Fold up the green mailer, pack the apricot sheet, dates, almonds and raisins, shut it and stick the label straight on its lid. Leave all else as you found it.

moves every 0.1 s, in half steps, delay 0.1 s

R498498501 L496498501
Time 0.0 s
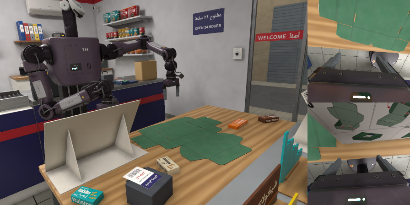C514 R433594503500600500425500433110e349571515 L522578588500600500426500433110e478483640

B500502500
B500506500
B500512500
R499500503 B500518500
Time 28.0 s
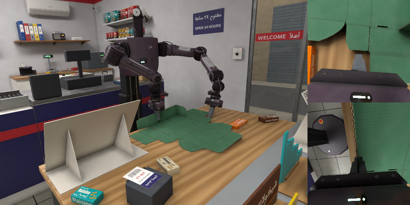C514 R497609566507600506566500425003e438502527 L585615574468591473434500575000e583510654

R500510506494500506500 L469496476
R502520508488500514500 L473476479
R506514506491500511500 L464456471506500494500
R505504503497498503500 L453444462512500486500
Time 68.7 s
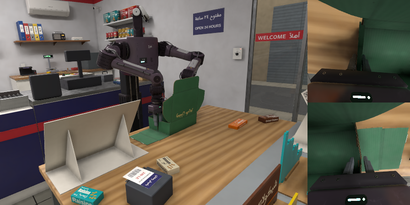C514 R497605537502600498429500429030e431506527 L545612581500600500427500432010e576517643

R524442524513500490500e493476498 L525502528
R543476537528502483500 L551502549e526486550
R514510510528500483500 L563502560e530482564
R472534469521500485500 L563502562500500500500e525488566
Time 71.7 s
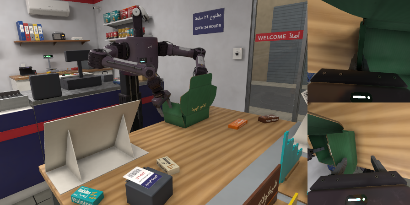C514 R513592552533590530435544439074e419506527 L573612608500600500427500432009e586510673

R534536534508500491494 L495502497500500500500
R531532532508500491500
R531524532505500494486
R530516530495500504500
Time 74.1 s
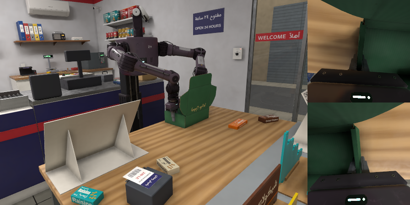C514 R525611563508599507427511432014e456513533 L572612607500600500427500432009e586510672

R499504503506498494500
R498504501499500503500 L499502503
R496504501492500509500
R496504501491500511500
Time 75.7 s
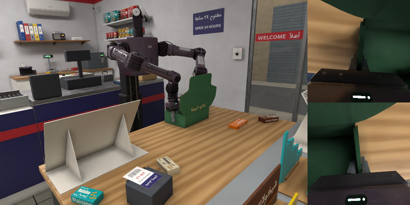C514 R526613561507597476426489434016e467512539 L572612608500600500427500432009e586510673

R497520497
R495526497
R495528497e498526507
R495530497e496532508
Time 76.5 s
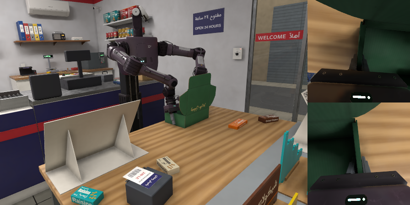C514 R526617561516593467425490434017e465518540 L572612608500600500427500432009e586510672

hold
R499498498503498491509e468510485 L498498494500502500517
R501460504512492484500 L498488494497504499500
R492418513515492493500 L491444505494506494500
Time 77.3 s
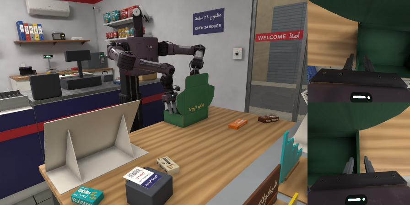C514 R522596565515598485430500429039e456507532 L569594610506599492423500437037e587503682

R447394485508472512531e458368492 L466376498506540500535e498400488
R442396476505466509500e441356499 L463376495509544503500e489376478
R440392475504464507500e427378508 L461368497509546503500e478374484
R437392480504462507500e418404513 L463372501509546503500e467382489
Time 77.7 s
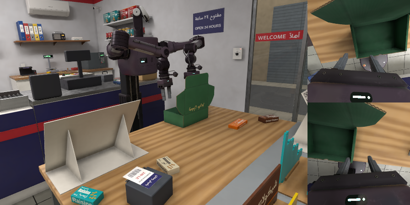C514 R512572564508599492445498416062e448480531 L563567611505600492408501460073e586483683

R442392481504462507500e417412522 L465374501509546503500e453380492
R443394480505464509500e418418532 L464374499509546503500e440382496
R443394478505464509500e418422545 L468382497509542503500e437398499
R442394476502462508500e421434548 L479428498505526503500e460442498
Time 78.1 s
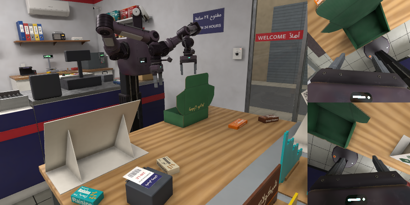C514 R498546559504600498474499404084e424455538 L554536611501600498400501498084e572452684

R445400479502466508500e431446547 L492476500
R468438491504480505500e461468531
R491478499
R500496500501498502500
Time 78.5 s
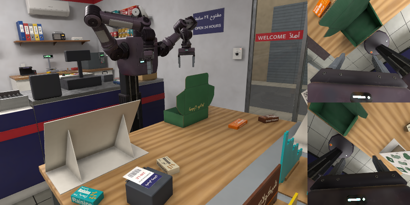C514 R488530555501600500493500400084e415448545 L552530611500600499400500505084e570450684

hold
hold
hold
hold
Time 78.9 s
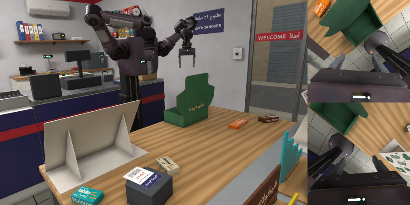C514 R489530555500600500493500400084e415448545 L552530611500600500400500505084e571450684

R497498503
R495498504 L499500503
hold
hold
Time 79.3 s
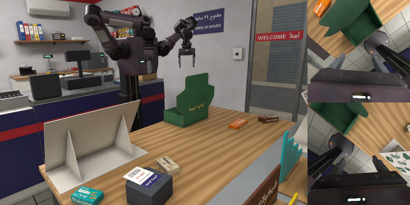C514 R488530555500600500493500400084e414448545 L552530611500600499400500505084e571450684

hold
B502501500
B508504500
B517509501
B526514501
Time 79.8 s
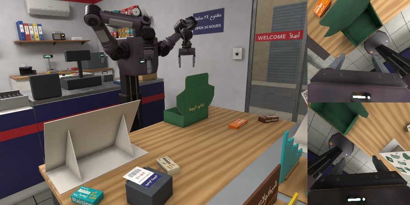C514 R490529555500600500493500400084e418448544 L554529611500600499400500505084e574450682

B534519501
B540522501
L503500503 B544524501
B547525501
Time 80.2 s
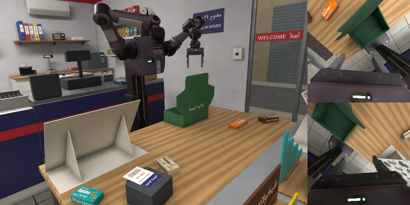C514 R508530548500600500494500400084e437448537 L572530604500600500400500505084e593450676

B548526501
B548526501
B546525501
B542523501
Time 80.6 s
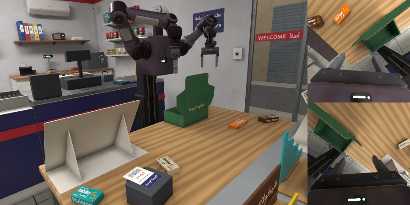C514 R528530541500600500494500400084e454448531 L592530598500600499400500505084e610450671

R497498503 B537520501
B531517501
B523513501
B514508500
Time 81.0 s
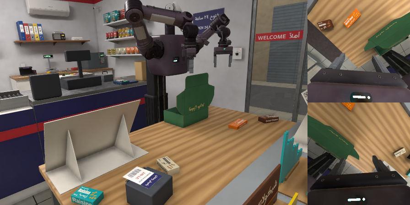C514 R549530535500600500494500400084e475448524 L612530591499600499400499504084e630450664

B506503500
hold
hold
hold
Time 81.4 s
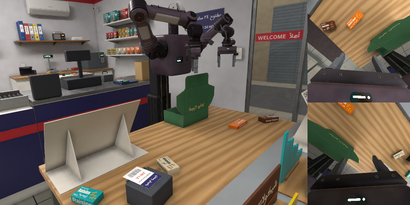C514 R551530534500600500494500400084e477448523 L614530591500600499400500504084e632450664

hold
hold
hold
hold
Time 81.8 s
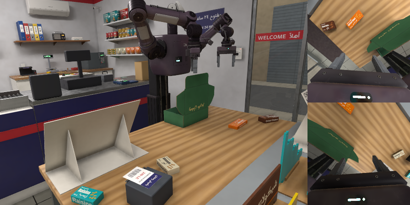C514 R551530534500600500494500400084e477448523 L614530590500600499400500504084e632450663

hold
hold
R554500512505474488500 L534538487500520500500
R612500524509446476500 L571578474500538500500
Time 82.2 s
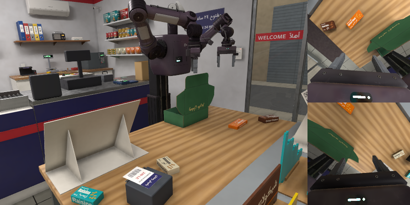C514 R552530534501600501497501400084e479448522 L615531590500600499400500507084e633451662

R636504527509438474500e571500493 L589594468500544500500e522528457
R636508527508438472500e573504494 L589594468500546500500e522530456
R622524529509442474500e577516491 L583590470499546498500e530548455
R608544529507452477500e582528487 L579588471497546499500e534564456
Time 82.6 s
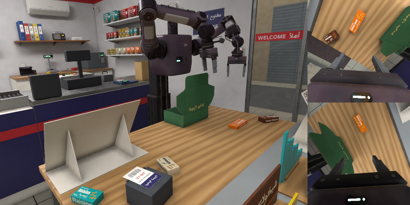C514 R582531539517598512543504410084e496450521 L634551582499600500408499539084e639459652

R589572523505466482500e584540486 L579588471497546499500e532572456
R570598516505480488500e580548488 L581590471499546498500e527576452
R554612512502490493500 L582592468499546498500e520578443
R545616509501494496500 L582590468499546498500e513578441
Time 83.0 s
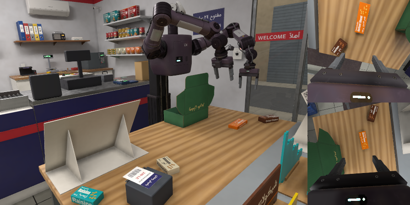C514 R600549543524595521562502422084e513459518 L652571576499600500427499568084e644475642

R543618510501496496500 L580590469497546499500e506580437
R541620510 L580590469497546499500e495580430
R538616509499496498500 L578588469499544498500e483578417
R538614509 L573582471499542498500
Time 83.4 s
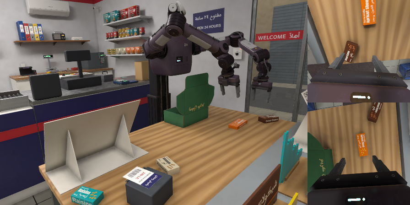C514 R609572545525594522564501423084e525470518 L668589569499600500451499587084e645487633

R540614508501498496500e557598514 L544550480497528499500
R538612509501496496500e550608520 L514516491
R521572506e533570517
R504524505 L495496504499500498500
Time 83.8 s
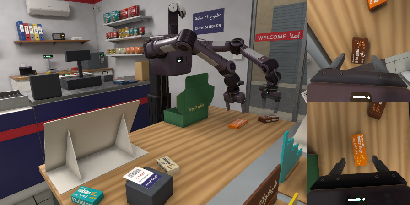C514 R619597546525594523567501426084e538489521 L679601564499600500470500595084e641497621

hold
hold
R497500499
hold
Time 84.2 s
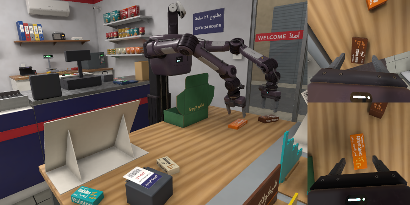C514 R620601547526594523567500426084e539492522 L679600565500600500470500595084e641497622

R497500499
R499500498
hold
hold
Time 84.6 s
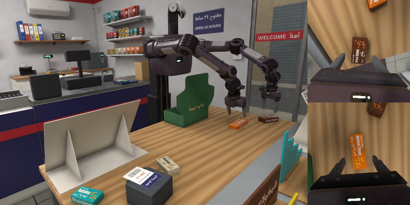C514 R620601547525594523567500426084e539492522 L679601565500600500470500595084e641497622

hold
R510542512500496500500 L499544503500502500500e485548479
R520582523500492500500e536580535 L499586504500504500500e473586468
R518580526e530580535 L498586507e472580469
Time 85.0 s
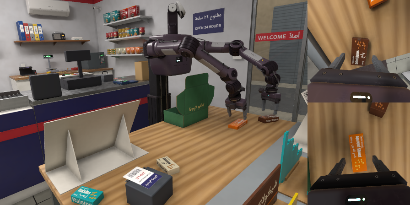C514 R622607548525594524569500427084e541495524 L679607565500600500471500596084e640500621

R513552515e515556527 L497556503
R502522508 L494524502
R494504502
hold
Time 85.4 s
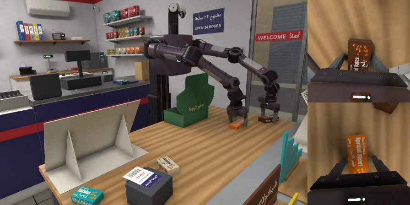C514 R625617551524594524570500428084e545508529 L680618565499600500472500596084e636512616

R498500501500500500469 L495496504500500500469
L497498503
R498498501
hold
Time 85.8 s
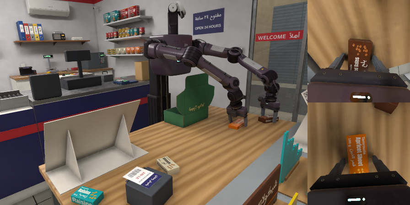C514 R625618551524594524570500428084e545508529 L680618565499600500472500596084e636512616

hold
L495496504
hold
hold
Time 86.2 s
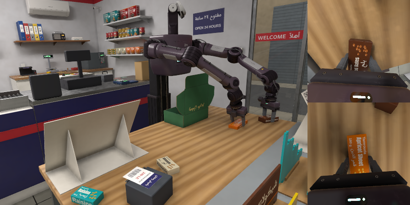C514 R625617551524594524570500428057e545508529 L680618565499600500472500596056e636512616

R498498501500500500495
L495496504499500498496
hold
L495498504
R496498499
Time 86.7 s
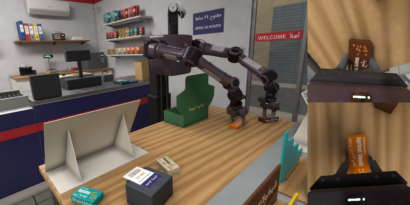C514 R625617551524594524570500428057e545508529 L680618565500600499472501596056e637511617

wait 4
R496498501
R494496502
hold
L494496502500500500500
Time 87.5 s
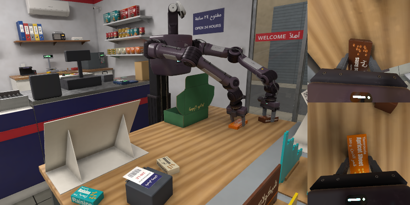C514 R624617551524594524570501428057e545508529 L680618565500600500472500596056e637511617

hold
hold
R497458499 L495458504
R497418499 L489420505500496500500
R496390499500502500500 L465406515500482500500
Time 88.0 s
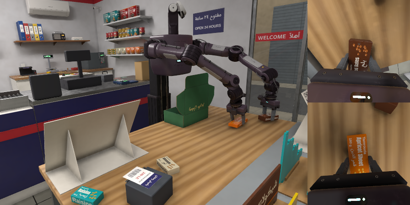C514 R625612551524594524570500428057e544506527 L679613565500600500471500596056e638509619

R495380504499504503500 L437408526500468500500
R496374501499506503500e487422492 L425406530500460500500
R496374501501508502500e487422498 L424408530501456502500
R488374495499510504500 L425408528503456501500e508452546
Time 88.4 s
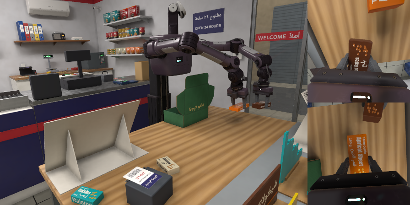C514 R624586551524595522567500426057e540489523 L667593570500600499448501586056e646496635

R477376493499512504500 L424408526502458499500e500432534
R452388488498518507500 L421410529503458501500e495428531
R425400481497526509500 L421410529501456502500e491432530
R407416477497530511500 L421410529501456502500e486432528
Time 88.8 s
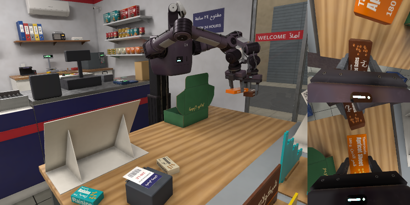C514 R617560549522596518557502418057e532473521 L650573577500600500424501565056e647483646

R395430474496534514500 L422408531501456502500e478426524
R389440472496536514500 L423408528503456501500e473424521
R387442472496534514500 L425410528502456499500e471430520
R386442471497534516500 L423410528500456500500e465432523
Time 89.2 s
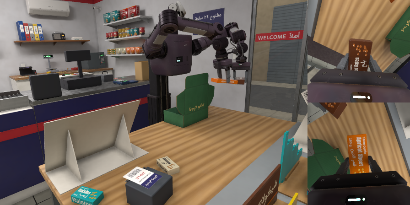C514 R591543543516598509531504405057e509462515 L632551584501600499405501532056e641463656

R387440472497536516500e417450509 L423410528501456502500e458430526
R385442473496536514500e410438526 L423408528501456502500e455436524
R385440473494536514500e406436540 L425412528501458502500e455442524
R385440473497536516500e411448543 L452444519501474502500e471464513
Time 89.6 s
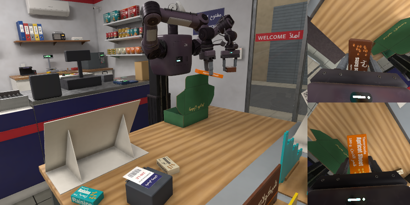C514 R566530537507600502504502400057e488450520 L616532590501600499400501500056e632450663

R392444475496534514500e420466538 L482478508503490501500
R434466483497522509500e451482526 L497496499
R479488492
hold
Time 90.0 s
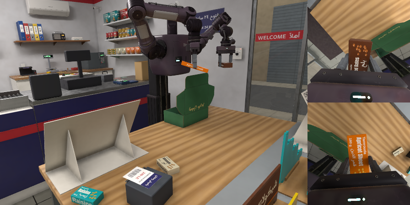C514 R551523533501600500487500401057e476446525 L613529591500600500400500496056e630448663

hold
hold
R495496504500500500500
B498500500
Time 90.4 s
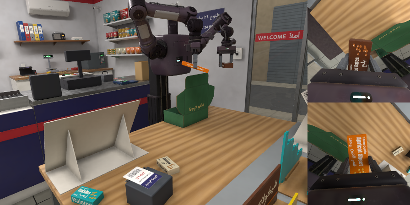C514 R552523533500600500487500401057e476445526 L614529591500600500400500496056e630448664

B490499499
B479497499
L494496506 B467496499
B457496498
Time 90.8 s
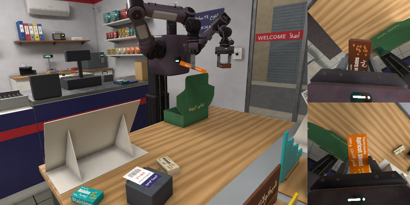C514 R548523536499600500487500401057e473445529 L610530594500600501400500496056e627448666

B448495497
B442494497
R500500500 B438493497
B437493497
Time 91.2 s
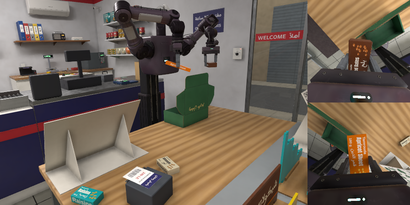C514 R528523553500600500486500401057e455445544 L591529610500600500400500497056e611448681

B437493497
B440493497
B445494497
B452495497
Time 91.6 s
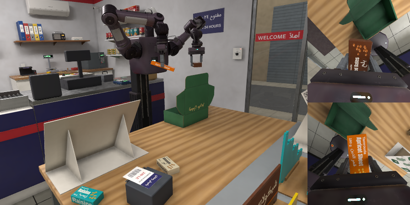C514 R506523571500600500485500401057e434446563 L570529628500600500400500498056e590448698

B460496498
B470497499
B481498499
hold
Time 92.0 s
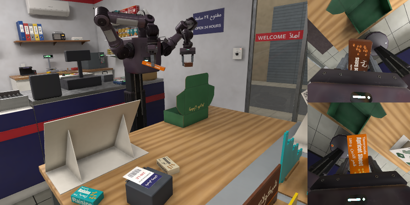C514 R493523582500600500484500401057e420445576 L557529639500600500400500498056e577448709

hold
hold
hold
hold
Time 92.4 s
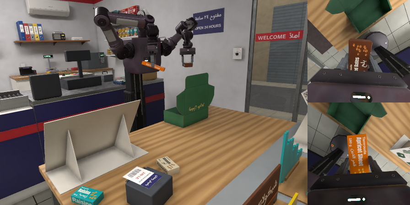C514 R494523582500600500484500401057e419445577 L558530638500600501400500498056e576448710

hold
hold
hold
hold
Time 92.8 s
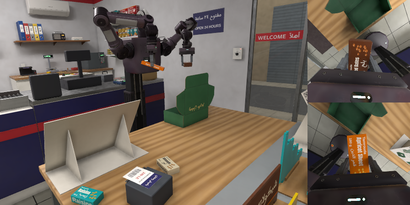C514 R493523583500600500484500401057e418446577 L557529639500600500400500498056e576448711

hold
R527544498496512493500 L506520492500490500500
R556590497492526488500 L514542483500482500500
R569610493493530485500e571530465 L519552475500480500500
